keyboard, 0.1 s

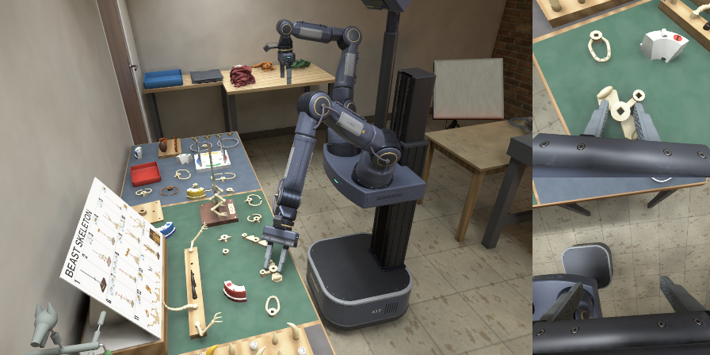R 72 457 1688, 0 100 0, -21 0 98, 110. L -14 823 828, -27 74 -61, -92 0 40, 35. Base. Camera 849, -2 51 86, 100 5 0

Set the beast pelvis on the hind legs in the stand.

-
